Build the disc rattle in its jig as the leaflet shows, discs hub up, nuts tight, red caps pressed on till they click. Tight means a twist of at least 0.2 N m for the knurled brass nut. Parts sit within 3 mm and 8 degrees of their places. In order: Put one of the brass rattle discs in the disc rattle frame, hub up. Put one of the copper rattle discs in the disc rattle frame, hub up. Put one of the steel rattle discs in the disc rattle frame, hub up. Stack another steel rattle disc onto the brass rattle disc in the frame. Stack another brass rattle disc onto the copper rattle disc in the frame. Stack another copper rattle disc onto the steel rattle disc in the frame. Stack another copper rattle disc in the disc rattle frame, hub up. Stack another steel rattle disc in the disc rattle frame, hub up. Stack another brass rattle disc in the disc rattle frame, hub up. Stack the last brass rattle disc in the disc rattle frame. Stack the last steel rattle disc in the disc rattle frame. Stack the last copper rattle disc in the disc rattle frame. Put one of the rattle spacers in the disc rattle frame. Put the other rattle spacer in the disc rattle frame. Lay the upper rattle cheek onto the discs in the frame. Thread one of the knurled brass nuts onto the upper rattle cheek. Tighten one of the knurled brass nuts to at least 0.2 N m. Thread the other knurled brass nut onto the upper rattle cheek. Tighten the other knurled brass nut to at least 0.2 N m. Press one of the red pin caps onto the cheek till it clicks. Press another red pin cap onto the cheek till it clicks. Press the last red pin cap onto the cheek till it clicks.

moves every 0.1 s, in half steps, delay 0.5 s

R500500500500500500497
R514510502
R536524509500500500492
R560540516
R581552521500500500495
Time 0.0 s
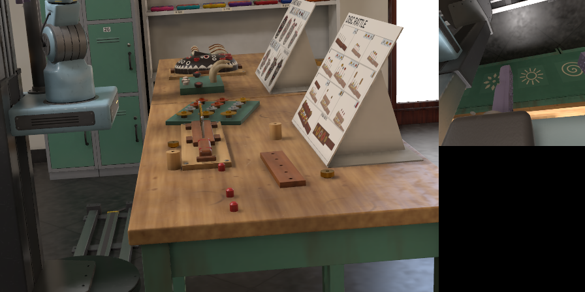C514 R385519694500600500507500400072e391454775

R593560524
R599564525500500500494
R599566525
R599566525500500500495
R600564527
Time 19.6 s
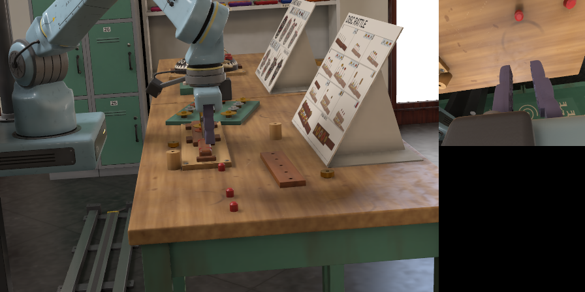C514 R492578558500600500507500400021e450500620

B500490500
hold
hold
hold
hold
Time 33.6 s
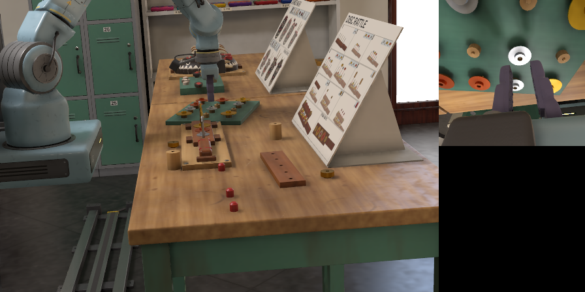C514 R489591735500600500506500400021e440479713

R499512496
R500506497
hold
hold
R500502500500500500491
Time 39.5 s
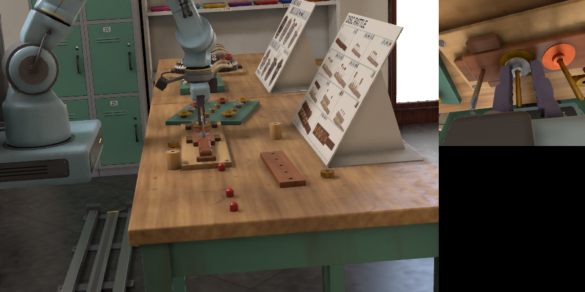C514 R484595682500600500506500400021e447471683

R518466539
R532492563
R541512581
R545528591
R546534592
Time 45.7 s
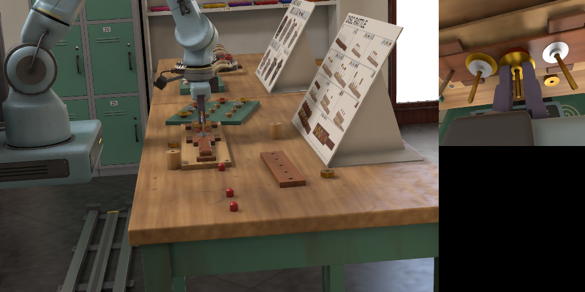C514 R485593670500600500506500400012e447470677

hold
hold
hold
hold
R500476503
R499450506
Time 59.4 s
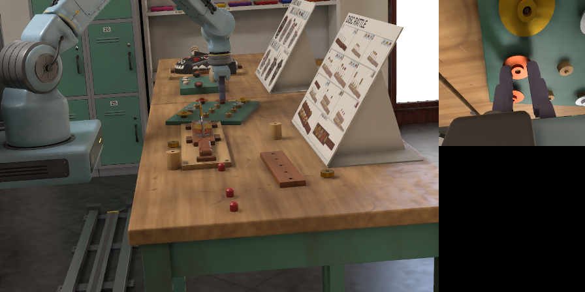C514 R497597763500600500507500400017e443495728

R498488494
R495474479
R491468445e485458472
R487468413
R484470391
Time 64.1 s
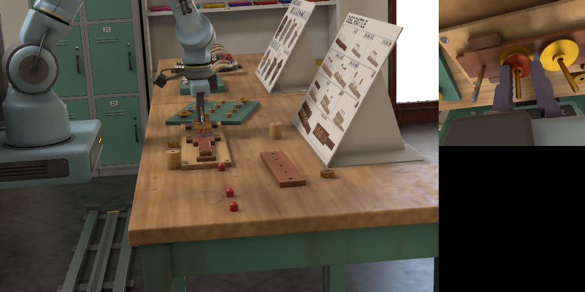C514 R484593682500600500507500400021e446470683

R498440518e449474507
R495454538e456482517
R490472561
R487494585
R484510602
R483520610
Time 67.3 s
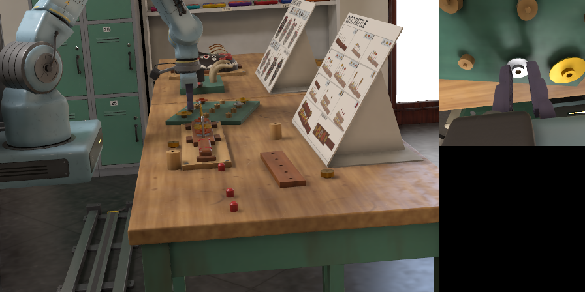C514 R475597737500600500507500400016e435478716

R499484498
R501466492
R505456469
R508456443
R512460417
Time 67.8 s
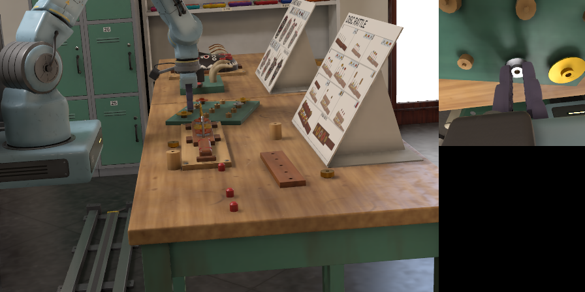C514 R475597737500600500507500400012e435478716

R514466399e494468440
R515474391e498472442
R514478389
R514480389
R516480388
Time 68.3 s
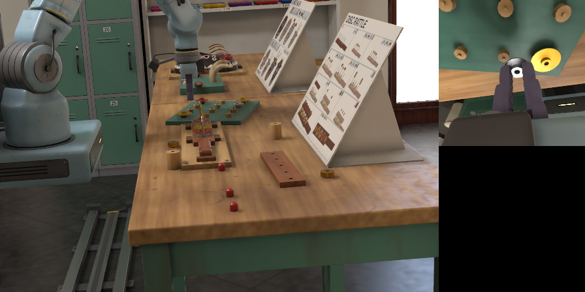C514 R476587728500600500507500400012e432470705

R516482388
R515484391
R512492400
R512500413
R509512444
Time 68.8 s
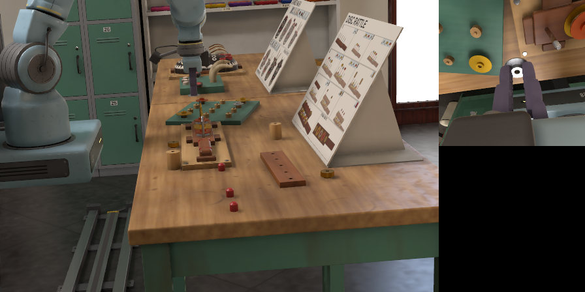C514 R481581699500600500507500400012e432464689

R506520471
R501516492
hold
hold
R500500500
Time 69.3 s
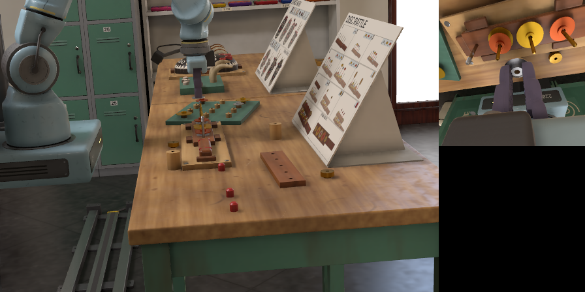C514 R484579672500600500507500400012e436463677

hold
R502506499
R503510500
R503512500
R500512500
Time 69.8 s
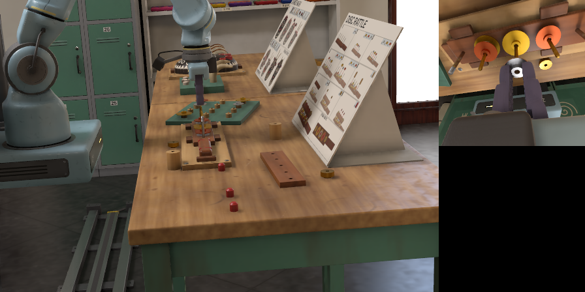C514 R485581670500600500507500400012e437464677

hold
hold
hold
R500524500
R500548500
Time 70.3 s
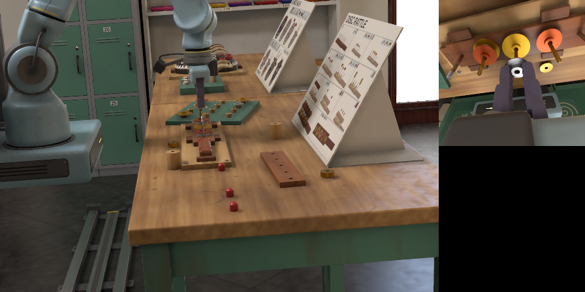C514 R485584670500600500507500400012e440465677

R502546499
R500530500
R497514500
R500504500
hold
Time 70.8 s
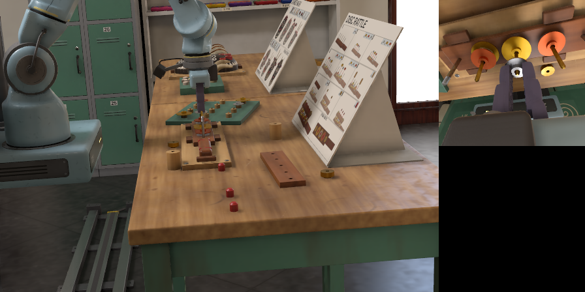C514 R485587670500600500507500400012e441466677

hold
R500500500500500500510
R500500500500500500509
hold
hold
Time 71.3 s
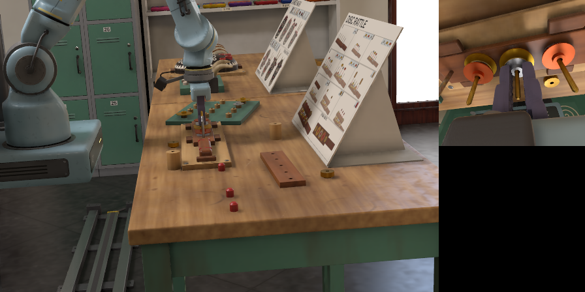C514 R485593670500600500507500400012e447470676

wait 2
R500472503
R497444507
R496434515
R495442528
R488460555
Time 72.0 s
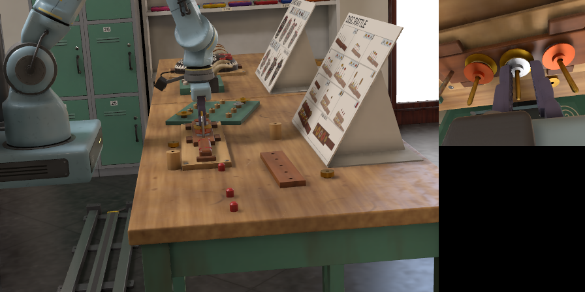C514 R485593670500600500507500400021e447470676

R479480584
R473506607
R471522619
R469530622
R470530620
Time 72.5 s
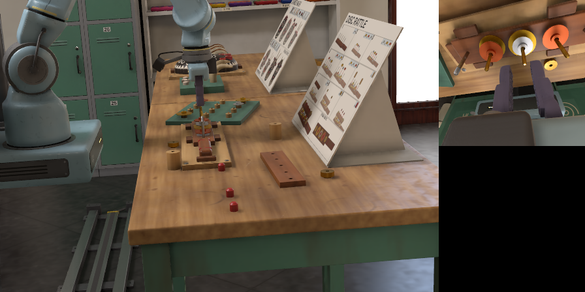C514 R484581674500600500507500400021e436464678

R471532614e492524575
R475534596
R483534566
R492530533
R496518512
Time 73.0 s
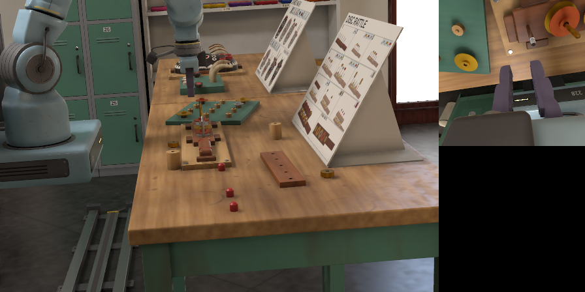C514 R476583705500600500507500400021e431465695

R500506503
hold
hold
R500508500
R500518500
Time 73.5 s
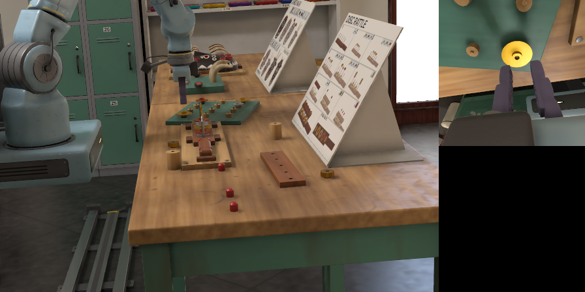C514 R472591723500600500507500400021e432471707

R500522500
R499520498500500500496
R501516494
R501510494
R500504497
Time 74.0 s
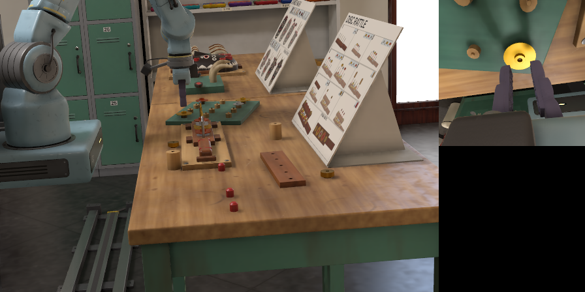C514 R472593724500600500507500400021e433472708

R499502498
R500502500500500500483
hold
hold
R500500500
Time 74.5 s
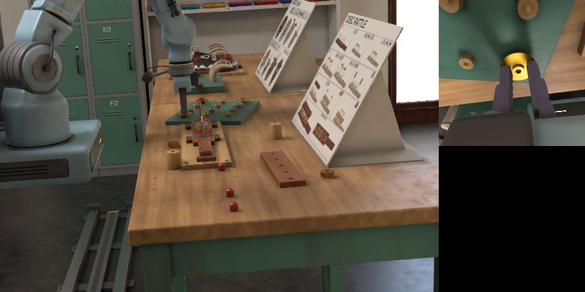C514 R472597723500600500507500400017e436474709

hold
hold
R500482500
R501462494
R504448478
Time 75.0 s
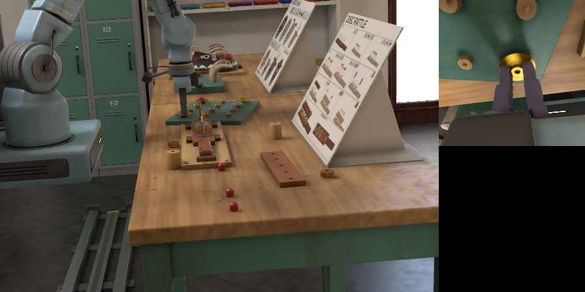C514 R472597723500600500507500400012e436474709

R510444456
R517450427
R520460404
R522474393
R523482391
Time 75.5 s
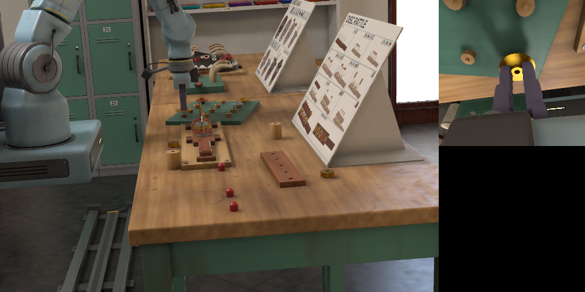C514 R472593722500600500507500400012e433471707

R523486388
R523486388
R524486389
R524490389
R521498399
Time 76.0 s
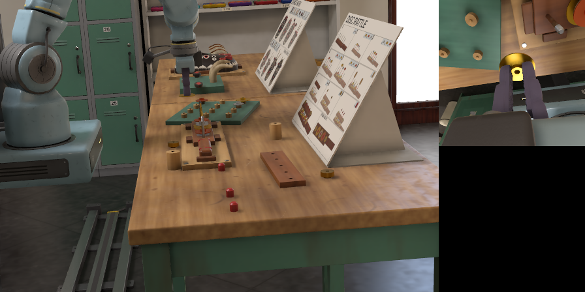C514 R476581702500600500507500400012e430464691

R518504416
R512514445
R506522471
R501516492
R500506497
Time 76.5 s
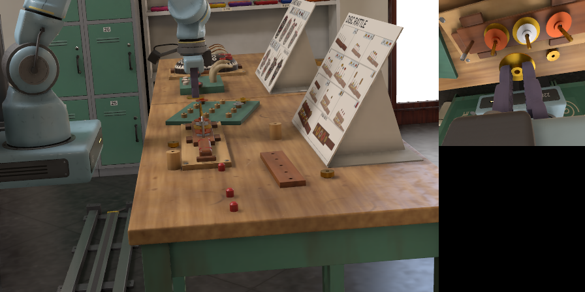C514 R483578669500600500507500400012e434462674

hold
hold
R501506502
R501512502
R500514500
